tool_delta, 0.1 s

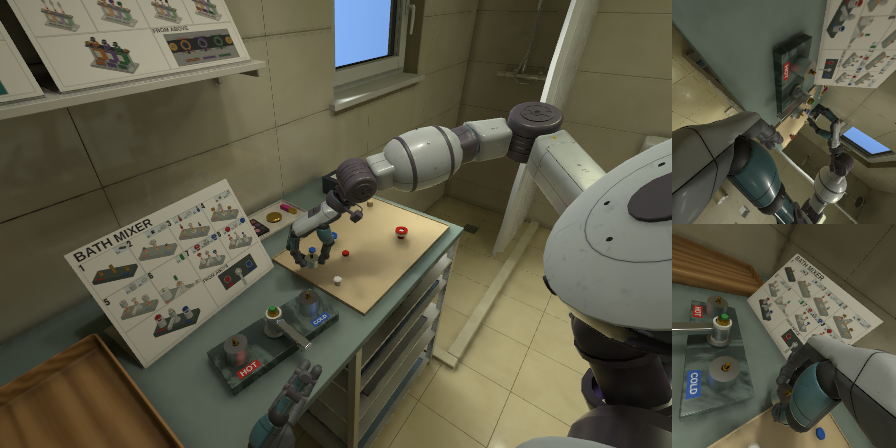R -73 594 716, 0 100 0, -100 0 2, 29, tips 22 34 153, 33 83 155, 9 84 155. L -60 532 334, 51 -52 68, 4 -78 -63, 119, tips 21 14 152, 30 -130 154, 6 -130 154. Base. Camera 1504, -1 56 83, 100 1 0

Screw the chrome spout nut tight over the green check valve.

R554521485500500499485t501513497i499494499m500493498 L500500500500500500500t500500500 B500500500
